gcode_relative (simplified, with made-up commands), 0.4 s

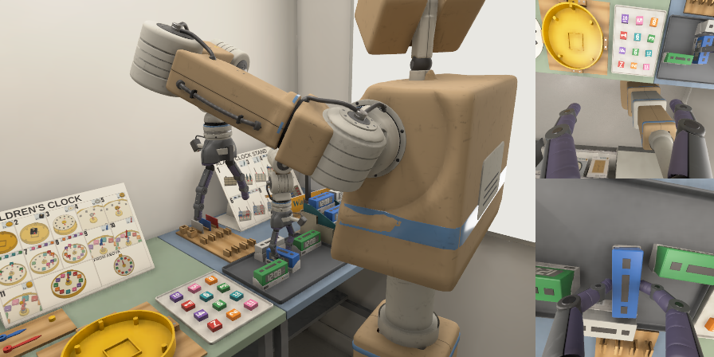R 454 -153 52, 0 -1 -100, 3 100 -1, 34, tips 0 -24 146, 0 26 146. L 368 181 338, 0 0 -100, 0 -100 0, 126, tips 0 75 146, 0 -74 147. Base. Camera -223 757 636, 60 -75 -29, -79 -62 -3

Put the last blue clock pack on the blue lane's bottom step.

T1 G91 G1 X0.6 Y-0.7 Z15.1 A0.0 B0.0 C0.0 S18.8
T1 M100 (thumb) 0.0 1.0 -0.6
